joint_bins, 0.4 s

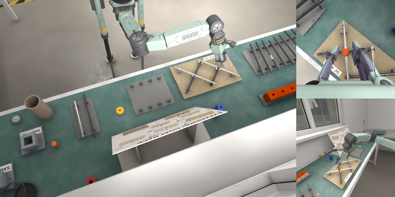R joints 5 106 -78 89 -94 80 45, 711 434 107, 35 34 -87, 67 -74 -1, 37. Torso joints 590. Base. Camera 1230 -176 1094, -39 14 -91, 29 96 2

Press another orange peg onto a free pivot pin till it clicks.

124 138 136 116 137 137 121 78 128 128 128 128
